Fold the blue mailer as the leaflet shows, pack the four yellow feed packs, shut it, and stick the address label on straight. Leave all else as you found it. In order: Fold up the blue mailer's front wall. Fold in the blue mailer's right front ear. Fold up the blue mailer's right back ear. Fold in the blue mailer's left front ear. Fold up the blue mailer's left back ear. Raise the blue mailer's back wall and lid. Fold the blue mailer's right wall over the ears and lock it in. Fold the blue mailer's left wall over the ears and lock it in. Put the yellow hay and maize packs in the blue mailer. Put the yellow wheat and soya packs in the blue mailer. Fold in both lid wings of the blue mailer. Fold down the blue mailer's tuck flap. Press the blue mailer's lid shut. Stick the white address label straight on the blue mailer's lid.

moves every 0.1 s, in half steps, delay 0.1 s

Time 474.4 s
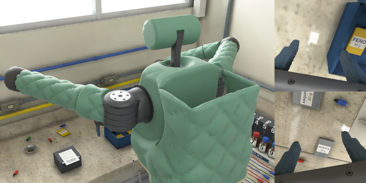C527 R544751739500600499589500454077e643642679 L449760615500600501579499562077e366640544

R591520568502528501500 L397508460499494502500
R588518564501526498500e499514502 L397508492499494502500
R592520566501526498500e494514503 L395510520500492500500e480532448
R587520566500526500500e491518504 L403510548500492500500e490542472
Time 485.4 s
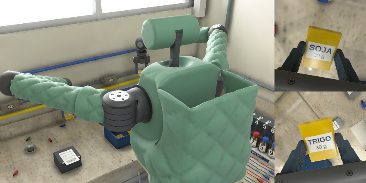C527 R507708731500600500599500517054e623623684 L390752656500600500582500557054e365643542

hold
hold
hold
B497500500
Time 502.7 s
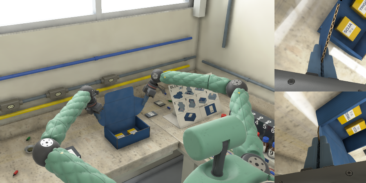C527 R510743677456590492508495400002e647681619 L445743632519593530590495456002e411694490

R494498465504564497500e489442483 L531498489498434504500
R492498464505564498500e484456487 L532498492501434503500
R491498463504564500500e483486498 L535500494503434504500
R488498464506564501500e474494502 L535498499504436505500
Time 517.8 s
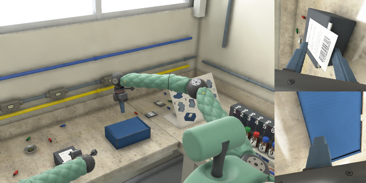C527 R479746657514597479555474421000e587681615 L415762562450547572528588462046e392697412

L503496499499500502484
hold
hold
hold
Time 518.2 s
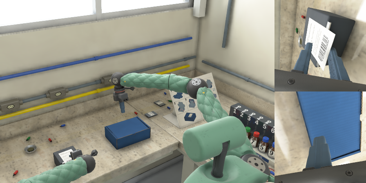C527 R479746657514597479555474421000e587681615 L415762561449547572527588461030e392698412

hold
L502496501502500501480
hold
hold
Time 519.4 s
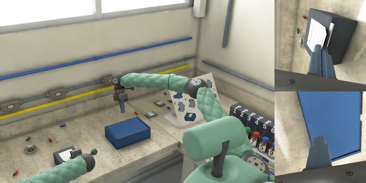C527 R479746657514597479555474421000e587681615 L415758562449547572527588462000e392696412

L494420511e506466506
L492412514e508458507
L498416520e507460515
L527440538e505464553
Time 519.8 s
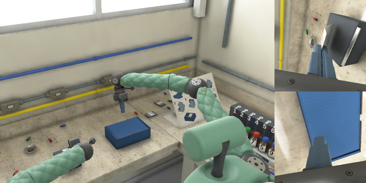C527 R479746657514597479555474421000e587681615 L413742565449547572527588462000e394689411

L559464559e505462594
L579480573500502500500e509462617
L582480575e514466620
L580478571e517470614
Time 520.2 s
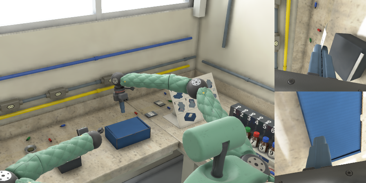C527 R479746657514597479555474421000e587681615 L425737577450547573527588461000e395682425

L579480568e522474614
L580478571500502500500e528474616
L580480571e532478613
L581480574500502500500e538480614
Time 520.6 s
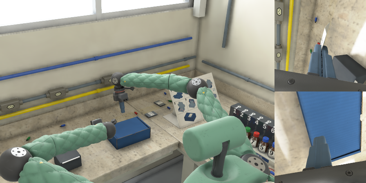C527 R479746657514597479555474421000e587680615 L441733592451547573527588461000e400675447

L581480574502502501500e540484611
L581480574e543486608
L580478571500502500500e546490603
L581478572e552490601
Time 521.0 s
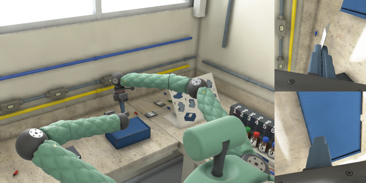C527 R479746657514597479555474421000e587680615 L459729610451547574526588461000e411668473

L578480570500502500500e552496597
L578478570e556498594
L576480569e556502590
L578486570502502501500e559506592
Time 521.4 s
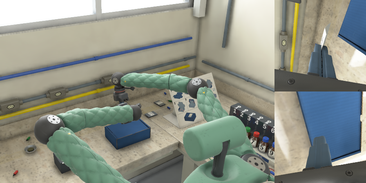C527 R479746657514597479555474421000e587680615 L473726623452547574526588461000e419665487

L574498565e557514588
L557530550e543532576
L537562532e525550562
L521582516e513560551
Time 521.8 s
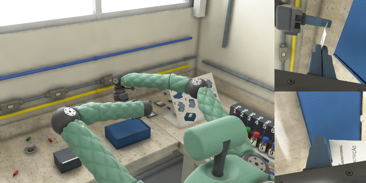C527 R480746657514597479555474421000e587680615 L487732636452547574525588461000e432668505

L516578509e509556542
L525556513e517546544
L537528520e528532545
L531508515
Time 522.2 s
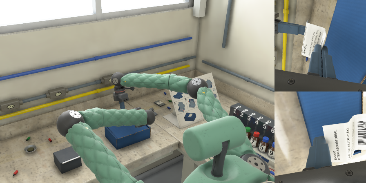C527 R479746657514597479555474421000e587680615 L491744639452547575525589461000e434674511

L514500503
hold
hold
hold
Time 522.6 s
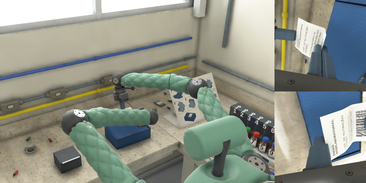C527 R479746657514597479555474421000e587680615 L494744641452547575525589461000e437675514

hold
L499498497
L497498496
L496496495
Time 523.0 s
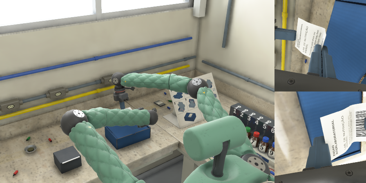C527 R479746657514597479555474421000e587680615 L494745641452547575525589461000e437675514

hold
hold
hold
R496478503 L502490496
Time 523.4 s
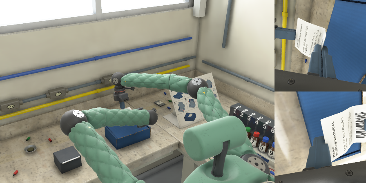C527 R479746657514597479555474421000e587680615 L493744640452547575525589461000e436675514

R493460508 L502484496
R491450509 L500482496
R492452507 L498484495
R492452510 L499484497
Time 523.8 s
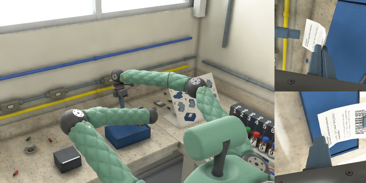C527 R478738660514597479555474421000e584678613 L494742640452546575525589461000e436674513

R492456510 L499486497
R495472504 L501490498
hold
hold
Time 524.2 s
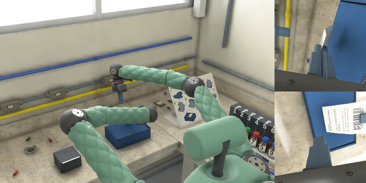C527 R477732661514597479555474421000e582677612 L494740640452547575525589461000e437674513

hold
hold
hold
R498494495
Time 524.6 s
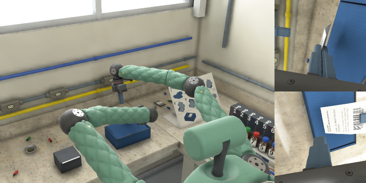C527 R477732661514597479555474421000e582677612 L494740640452547575525589461000e436674513

R498494492
hold
hold
hold
R509524491504502502500e496516503 L500514500500502500500
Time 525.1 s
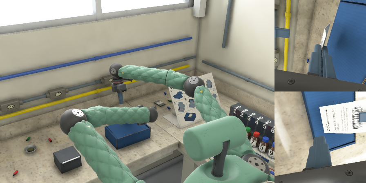C527 R476732661514597479555474421000e582677612 L494740640452546575525589461000e437674513

R520552484509504505500 L499532502
R527570480511504506500 L501540503
R527572480510504508500 L502536501501502498500e500534516
R524564481510504508500 L505536491
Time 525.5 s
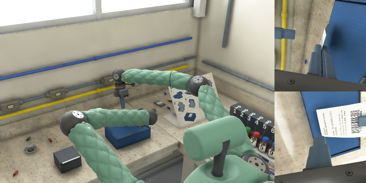C527 R480741659511598483554480419000e590677614 L494746641453547575525588461000e436677515

R519548483509504505500 L508536481
R509524487505502503500 L509534480500500500500
L507534483
L505536487e505530516
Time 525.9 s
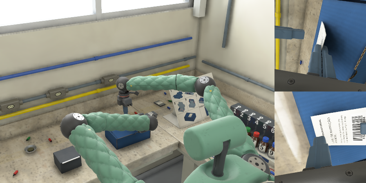C527 R484752656507599489553486416000e598679617 L495754639454547575525588461000e436681516

L506532489
L504516493
hold
hold
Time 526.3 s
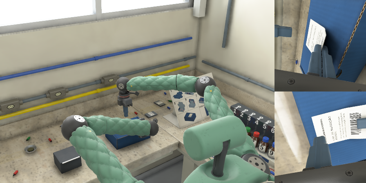C527 R484752656507599488553486416000e598679617 L496761638454547575525588460000e436684518

hold
hold
R503512490507500504500
R506528485512500507500 L499498497
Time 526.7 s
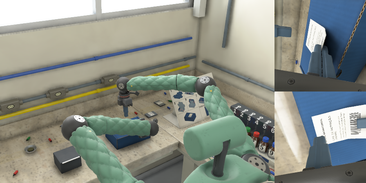C527 R484752656507599488553486416000e598679617 L496761638454547575525588460000e436684518

R510540482515500510500
R509542484515500510500e512514507 L499496497
R506542489511500506500 L499492497
R499534493505500503500 L499490497500500500513
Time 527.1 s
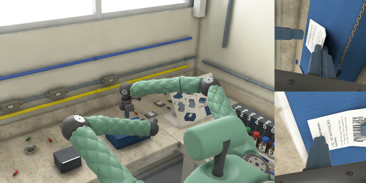C527 R486761653500600499554499416000e605679618 L496761638454547575525588460000e436684517

R499518497
R499510497
hold
L501496494
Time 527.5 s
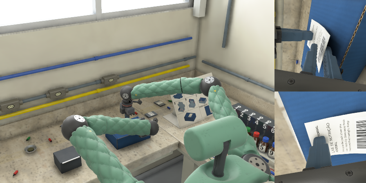C527 R485763653500600500554501416000e605679618 L496760637454547575525588460013e436684517

L510482474
R502506496 L516468450500500500505
R500492496 L497462430e477476467
R505478491 L468466421500498500509e460476448
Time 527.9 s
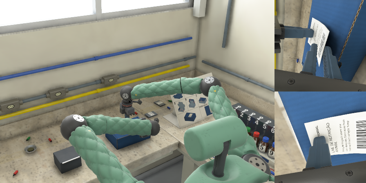C527 R485763653500600500554500416000e605679618 L498757633454547575525588460013e435682515

R518478467 L445466417e446480432
R533490443 L440468415500500500505e442486423
R530510450 L436468413e440488415
R514520478 L442470418500498500503e446492420
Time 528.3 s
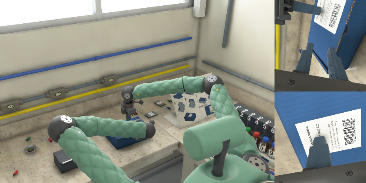C527 R490762646500600500554500416000e612676618 L487750614454547575525588460027e422674496

R502520496 L446476432e454494429
R497506501 L456482446
R497488501 L476490469
R503476495
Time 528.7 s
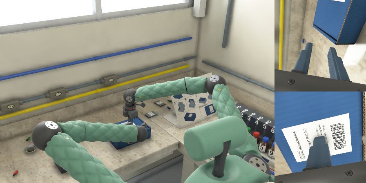C527 R491764645500600500553500416000e612677619 L477745601453547575526588461030e414673484

R519478469 L501498498
R537492445
R531510451e511502501
R515522476
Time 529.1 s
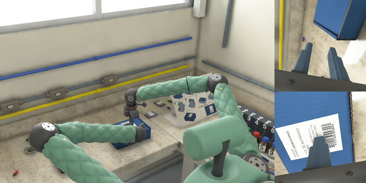C527 R494762639500600500554500416000e616675618 L477746601453547575526588461030e414672483

R499520493
hold
hold
hold
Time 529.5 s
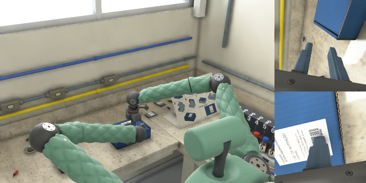C527 R496764637500600500554500416000e617675618 L477745601453547575526588461030e414673483

hold
R498472499
R499438497500500500540
R504404493500500500540
R508396486500500500540e503464486
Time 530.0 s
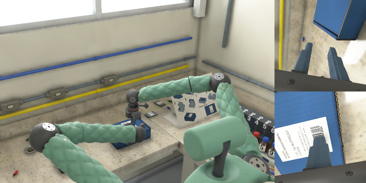C527 R496759637500600500554500416000e618673618 L477746601453547575526588460030e414673483

R509406484502500501540
R508430486502500501529
R505464491
R501484498
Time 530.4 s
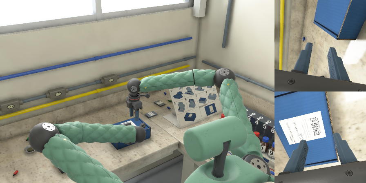C527 R497740634499600501554501416050e622665614 L477745600453547575526588461030e414673483

hold
R499498497
hold
hold
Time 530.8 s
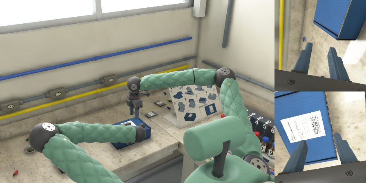C527 R497740634500600500554500416050e622665614 L477746601453547575526588461030e414673483

hold
hold
hold
hold
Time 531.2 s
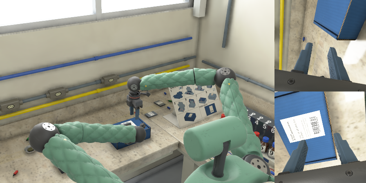C527 R497739634500600500554501416050e622665614 L477745601453547575526588461030e414673483

hold
hold
hold
hold
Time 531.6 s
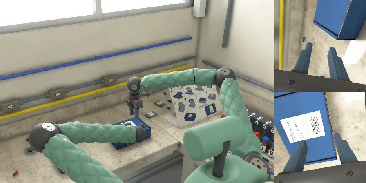C527 R497740634500600500554501416050e622664614 L477745601453547575526588461030e414673483

hold
hold
hold
hold
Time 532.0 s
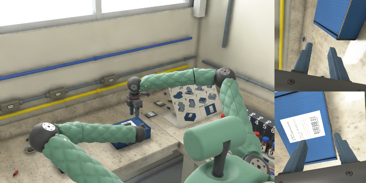C527 R497740634500600500554501416050e622664614 L477745601453547575526588461030e414673483

done
